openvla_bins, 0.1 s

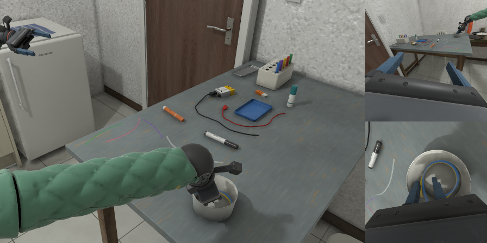R 76 189 816, 25 47 84, 33 78 -53, 30. L -609 -330 1276, 95 25 -17, -30 78 -55, 110. Camera 636, 4 -84 -54

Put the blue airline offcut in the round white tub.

128 128 128 128 128 128 97 128 128 128 128 128 128 255
